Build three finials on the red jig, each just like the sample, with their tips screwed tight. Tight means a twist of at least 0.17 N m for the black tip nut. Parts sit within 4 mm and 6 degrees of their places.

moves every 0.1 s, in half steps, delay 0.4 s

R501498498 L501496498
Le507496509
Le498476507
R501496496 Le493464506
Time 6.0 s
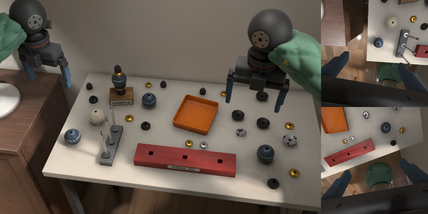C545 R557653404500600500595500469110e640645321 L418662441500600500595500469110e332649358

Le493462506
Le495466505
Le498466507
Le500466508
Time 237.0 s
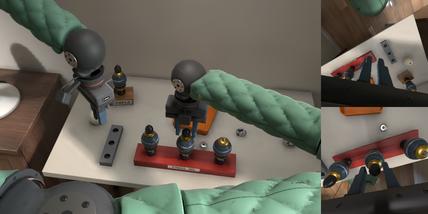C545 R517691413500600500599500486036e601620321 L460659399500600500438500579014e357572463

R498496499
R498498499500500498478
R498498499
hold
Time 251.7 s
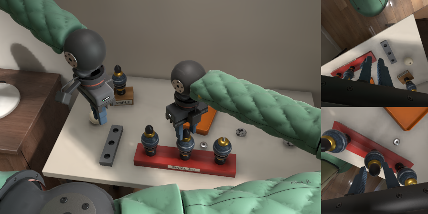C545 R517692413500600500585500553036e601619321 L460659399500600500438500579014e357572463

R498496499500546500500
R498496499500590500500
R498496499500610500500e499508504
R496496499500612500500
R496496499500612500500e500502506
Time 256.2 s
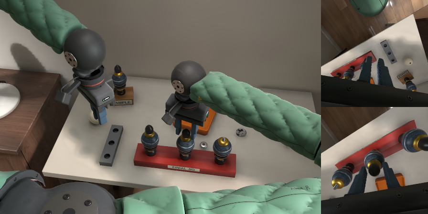C545 R517692413500600500410500543036e601624320 L460659399500600500438500579014e357572463

R498498499500388500500
R498496499502390500500
R498498499500390500500
R498498499500388500500e501496504
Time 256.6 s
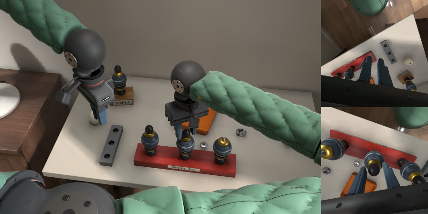C545 R517692413500600500411500454036e601624321 L460659399500600500438500579014e357572463

R498498499500390500500
R498496499500388500500
R498496499500386500500e500494506
R498496499500386500500
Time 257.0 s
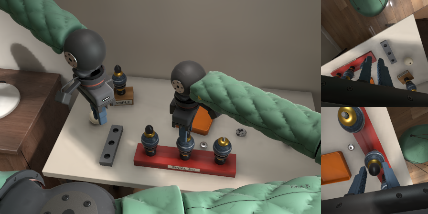C545 R517692413500600500471500404036e601623321 L460659399500600500438500579014e357572463

R498496499500392500500
R498496499500390500500
R498498499500390498500e500496508
R498498499500388498500
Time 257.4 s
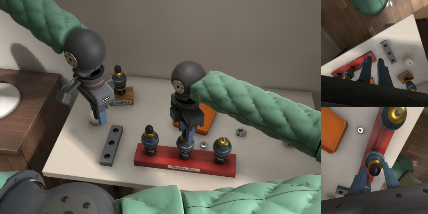C545 R517692413500600500550500413036e601621321 L460659399500600500438500579014e357572463

R496496499500390500500
R498496499500388500500
R498496499500396500500e500496506
R498498499500434500500
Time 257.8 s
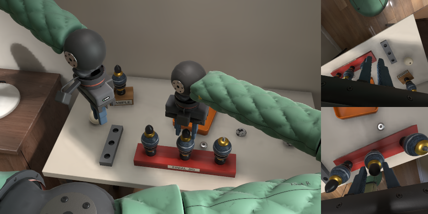C545 R517692413500600500597500476036e601621321 L460659399500600500438500579014e357572463

hold
hold
R498496499500500500478
hold
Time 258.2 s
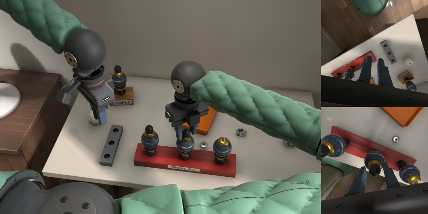C545 R517692413500600500587500549036e601620321 L460659399500600500438500579014e357572463

hold
hold
hold
hold
hold
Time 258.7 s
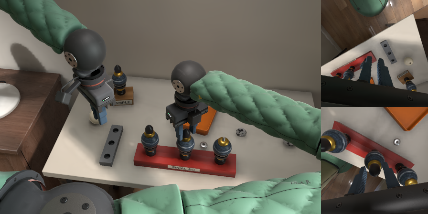C545 R517692413500600500585500553031e601620321 L460659399500600500438500579014e357572463

hold
R498496499500546500500
R498498499500590500500
R498496499500608500500e498504507
R498496499500610500500
R498496499500612500500
R498496499500612500500e499506504
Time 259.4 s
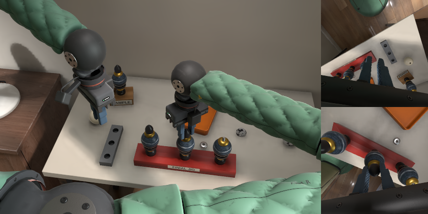C545 R517692413500600500591500542024e601620321 L460659399500600500438500579014e357572463

R496496499500614500500
R496496499500610500500
R498496499500610500500e498504507
R498496499500610500500
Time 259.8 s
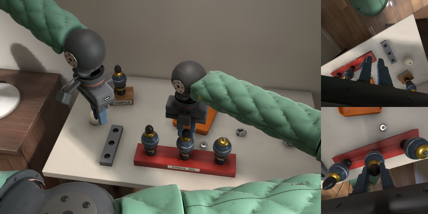C545 R517692413500600500594500465024e601621321 L460659399500600500438500579014e357572463

R498496499500612500500
R498496499502612500500e497506505
R498496499500610500500
R498496499500612500500
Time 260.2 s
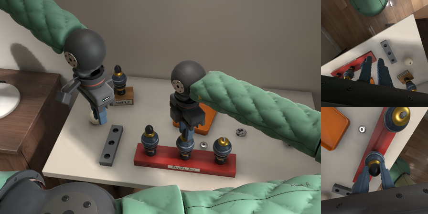C545 R517692413500600500548500412024e601622321 L460659399500600500438500579014e357572463

R496496499500614500500e501504504
R496496499500612500500
R498496499500612500500
R498496499500612500500
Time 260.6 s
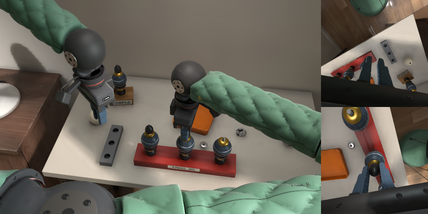C545 R517692413500600500470500405024e601622321 L460659399500600500438500579014e357571463

R498498499500612500500e498504507
R498496499500610498500
R498496499500594500500
R498496499500582500500
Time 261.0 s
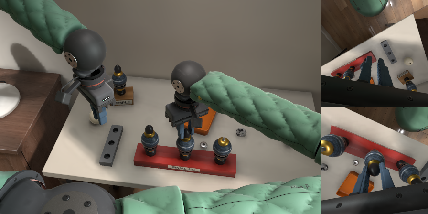C545 R517692413500600500410500457024e601623321 L460659399500600500438500579014e357572463

R498496499500574500500e498504507
R496496499500574500500
R496496499500574500500
R496498499500574500500e501504504
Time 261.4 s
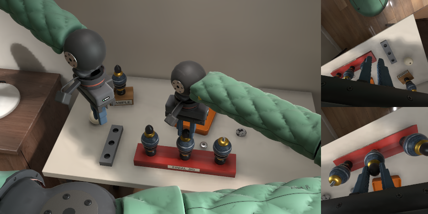C545 R517692413500600500408500540024e601624321 L460659399500600500438500579014e357572463

R498498499500574500500
R498498499500568500500
R498496499500542500500
hold
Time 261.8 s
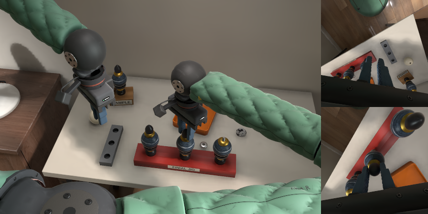C545 R517692413500600500441500581025e601625321 L460659399500600500438500579014e357572463

R498496499502504500500
hold
hold
R496498499500502500515
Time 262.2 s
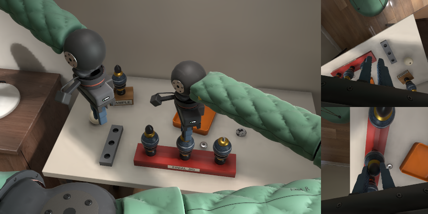C545 R517692413500600500481500598025e601625321 L460659399500600500438500579014e357572463

hold
hold
hold
R498492499
R498468499500498500500
